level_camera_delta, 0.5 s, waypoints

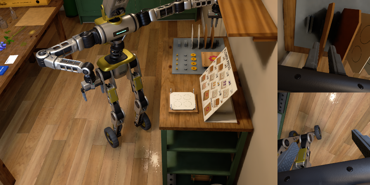R -368 1128 1263, 0 100 0, -84 0 -54, 110. L 510 1069 1936, -3 100 1, -99 -3 12, 20. Base. Camera 1253, -5 67 74, 100 8 0

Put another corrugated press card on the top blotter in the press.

R500500500 L499517500500500500501 B500500500
